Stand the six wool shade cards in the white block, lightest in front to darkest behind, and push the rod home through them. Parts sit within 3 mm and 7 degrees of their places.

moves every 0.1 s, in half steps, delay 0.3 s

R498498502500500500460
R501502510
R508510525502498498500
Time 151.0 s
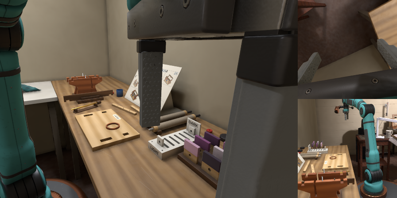C518 R506518279500600500471500596110

R521522550501494494500
R533534575503492492500
R543544594503490490500
R548550606505490489500
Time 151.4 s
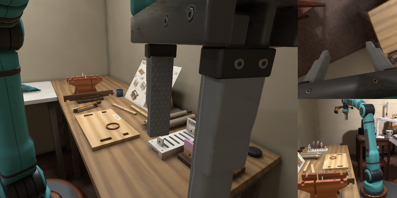C518 R507520282501600501470500595070

R551556612505488487500
R551556614507488487500
R551556614507488487500
R553554614507490487500
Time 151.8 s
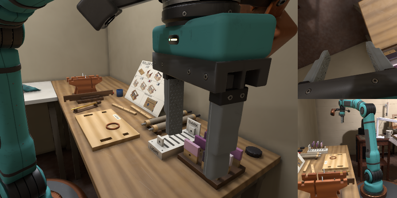C518 R515529299506600503464500593070

R553554614505490487500
R551554614505488487500
R551556614507488487500
R553556614507488487500
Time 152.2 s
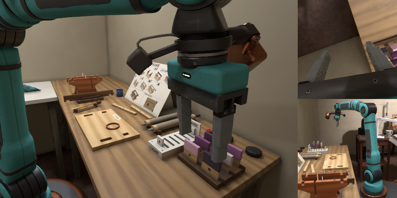C518 R525540320513599507458500591070

R553554614507488487500
R553554614507488487500
R551556610507488487500
R548558602505490489500
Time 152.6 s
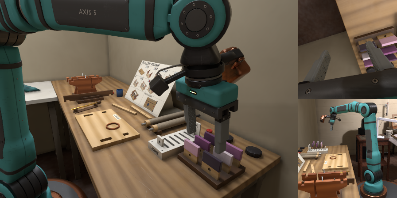C518 R533549337518598511452499588070

R540556581503492492500
R529550555
R517534529
R507518513502500498500
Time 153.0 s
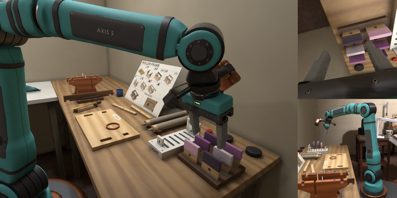C518 R542559354523596514447500585070

hold
R498498502
hold
hold
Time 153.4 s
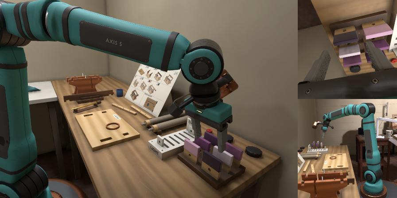C518 R544564358524596516446500584070

hold
hold
R496496500
R496494500
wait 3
R498500502
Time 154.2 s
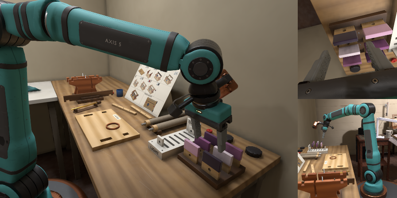C518 R544563357524596516446500584070

R500510502
R504524504
R510540503
R515552505
R515558507
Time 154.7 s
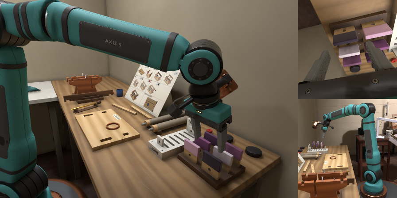C518 R544565358524596516446500584070

R515560509
R511552509
R509542507
R505522506
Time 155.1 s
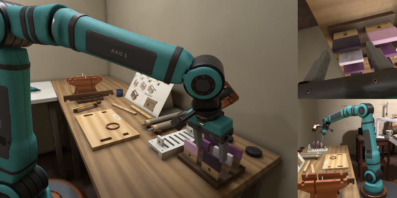C518 R547574358524596516446500584070

hold
hold
R498498500500502500482
hold
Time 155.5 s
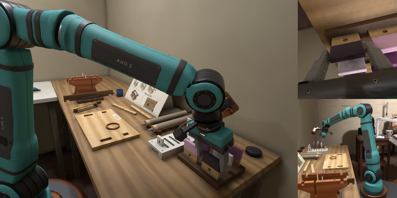C518 R549580359524596516446500584070

hold
hold
R498494502
R498480502
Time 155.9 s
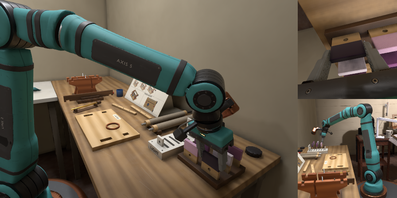C518 R549580359524596516447500585061

R498458502
R497424506
R495398513
R493384535
R492386559
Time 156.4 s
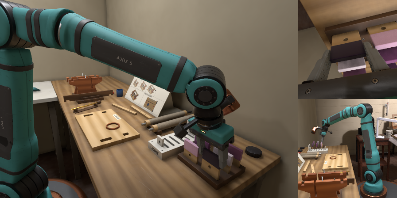C518 R549573360524596515447500585061

R490410589
R489436614
R488470628
R487492634
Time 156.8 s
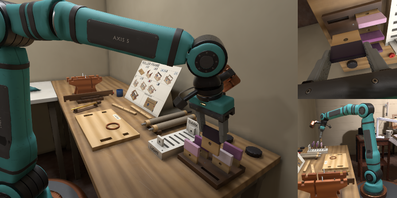C518 R547555370524596515447500585061

R487508636502498500500
R485516636
R486532624
R488548606
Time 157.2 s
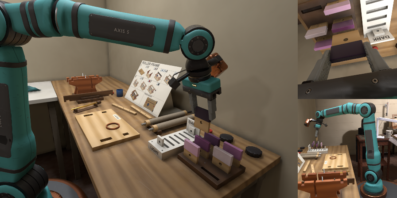C518 R546554389524596515447500585061

R491566575
R495574549
R496570526
R497556512
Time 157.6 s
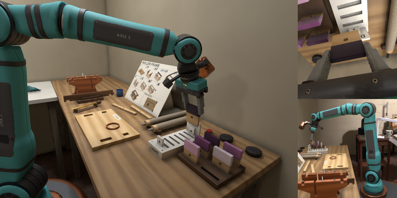C518 R544561408524596515446500584061

R496536504
hold
hold
hold
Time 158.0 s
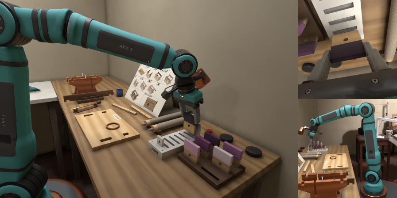C518 R544572411524596516446500584061

hold
R500498498
R502502498
R502506498
R500510498
R498512500
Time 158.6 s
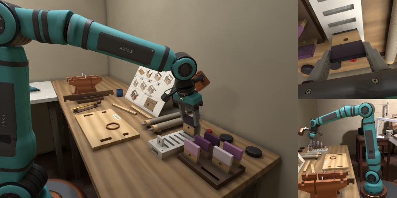C518 R544573411524596516446500584061

R498512500
R498512500
R498512500
R498510500
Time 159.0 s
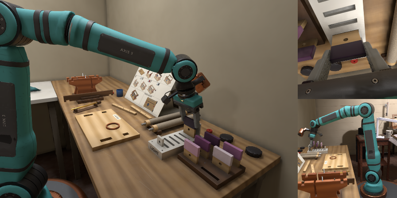C518 R544575411524596516446500584061

hold
hold
hold
hold
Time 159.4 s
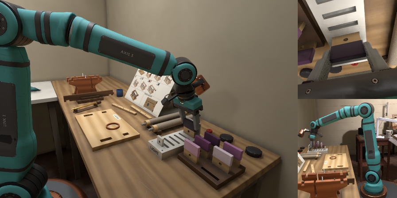C518 R544577411524596516446500584061

R498498500500500498510
R498498500500500498509
hold
R498498500500500500500
R496490498
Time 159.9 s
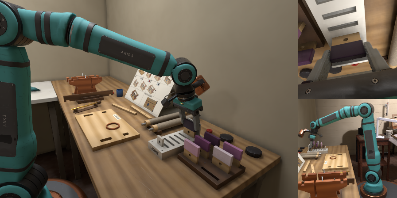C518 R544577411525596516446500584070

R494474497
R487452491
R483428486
R486424475
R498432462
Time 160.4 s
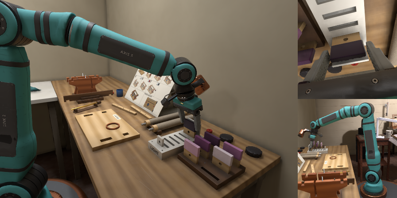C518 R544575411525596516446500584070

R519464446
R542494432
R557520422
R561532422
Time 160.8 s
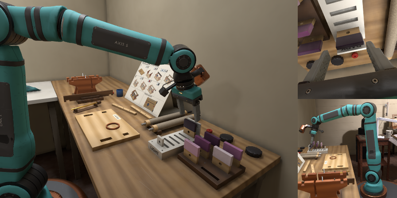C518 R543563405525596516446500584070

R554532431
R541524446
R527514465
hold
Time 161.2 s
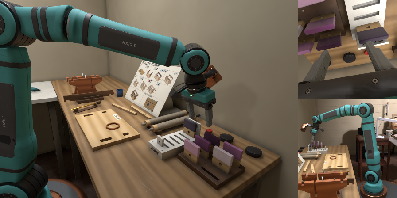C518 R553568392524596516446499584070

hold
hold
hold
R500510504
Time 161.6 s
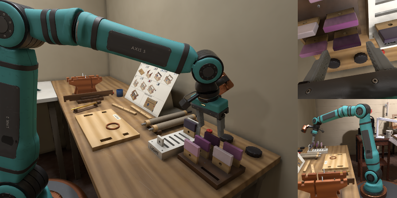C518 R556570388525596516446500584070

R505522506
R509538507
R511546509
R509544509
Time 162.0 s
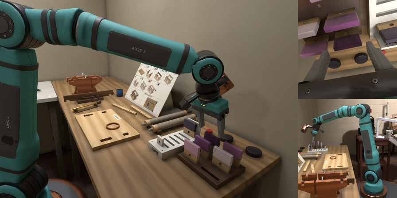C518 R557572388525596516446500584070

R507536507
R502520504
R500508502
hold
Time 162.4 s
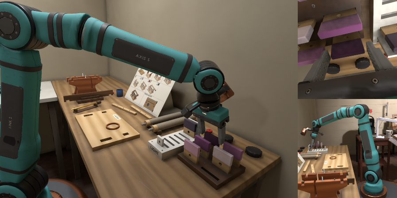C518 R559579389525596516446500584070

hold
R498498500500500500482
hold
hold
hold
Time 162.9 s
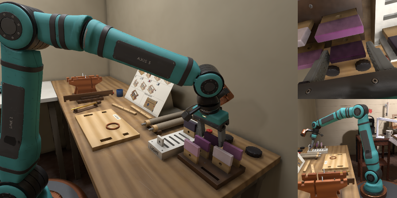C518 R559580389525596516446500584070

R498488502
R498468502
R496438502
R492404505
R483384514500500498500
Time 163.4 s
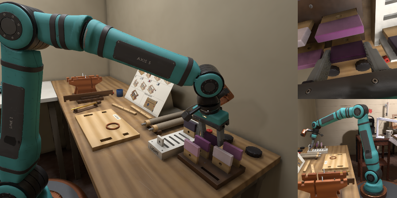C518 R559580389524596516446500584061

R467378529
R446400547
R424434567
R415482574
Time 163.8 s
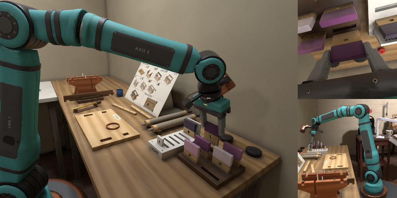C518 R558565390525596516446500584061

R418524572
R435556556
R455576538
R474578521
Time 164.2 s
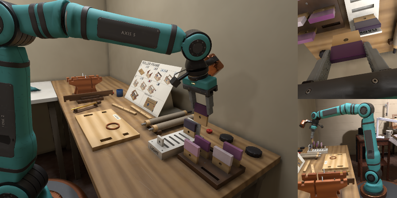C518 R546555401525595515446501584061

R487570509
R492550505
R496528502
hold
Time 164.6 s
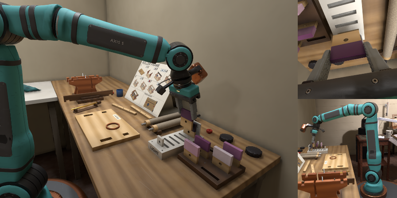C518 R539567407525596516446500584061

hold
hold
hold
R498500498
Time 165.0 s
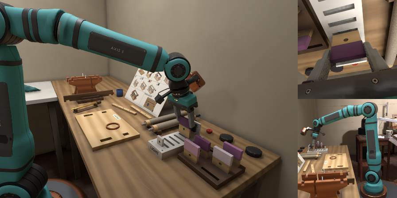C518 R538573408525595516446500584061

R498504498
R498508498
R498510498
R498512498
R498512500
R498512500
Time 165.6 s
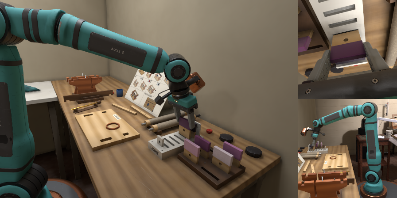C518 R538574407525595516446500584061

R498510500
R498506500
R498502500
hold
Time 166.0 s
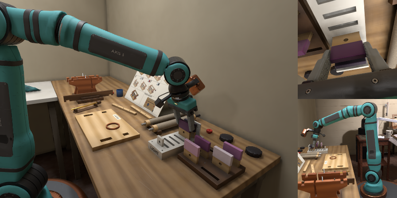C518 R538577407525596516446500584061

hold
R498498500500500500510
R498498500500500500509
hold
hold
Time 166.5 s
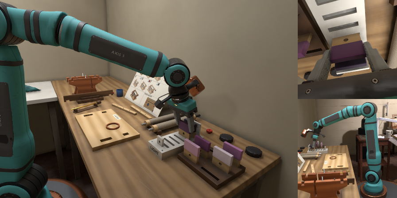C518 R538577407525595516446500584061

R498494500
R494482499
R491466495
R487448489
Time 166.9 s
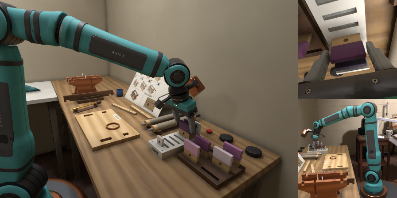C518 R538577407525596516446500584070

R486440481
R495448464
R507464443
R523480420
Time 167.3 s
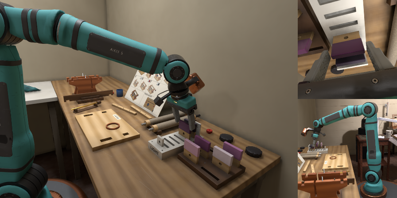C518 R537571406525595516446500584070

R531490403
R537498400
R536508408
R528518435498500500500
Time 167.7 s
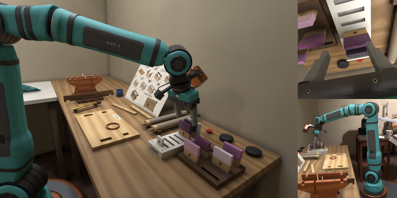C518 R540566394525595516446500584070

R519524462
R509518487
hold
R500500500
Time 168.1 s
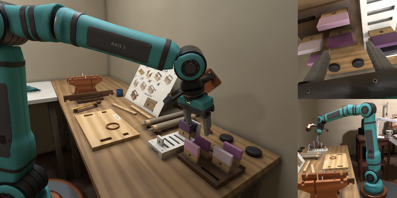C518 R545568382525596516446500584070

hold
hold
R500510502
R505522506
R509538507
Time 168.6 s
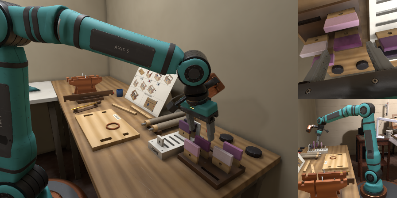C518 R546570381525596516446500584070

R511546509
R509544507
R507536507
R505518506500500500500
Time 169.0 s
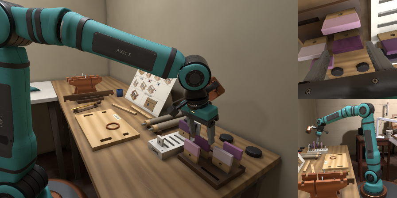C518 R548577382525596515446500584070

R500508504
hold
hold
R498496500500500500482
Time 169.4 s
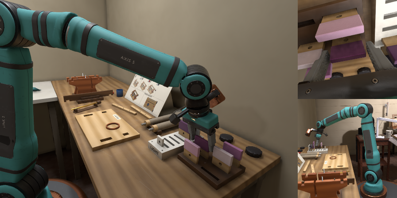C518 R548580383524596515446500584070

hold
hold
hold
R498488502
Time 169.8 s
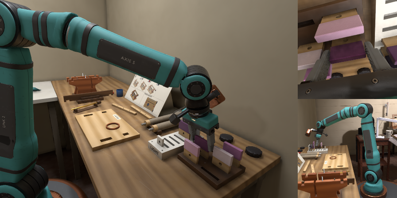C518 R548580383524596516446500584061

R498474502
R496454504
R491438511
R478438526
R463450550
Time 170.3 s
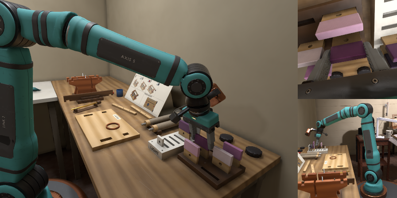C518 R548577383524596516446500584061

R446468571
R434482587
R434492587
R443502576
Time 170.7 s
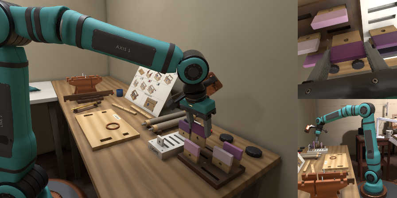C518 R542569391524596515446500584061

R459514554
R477526532
R487526515
hold
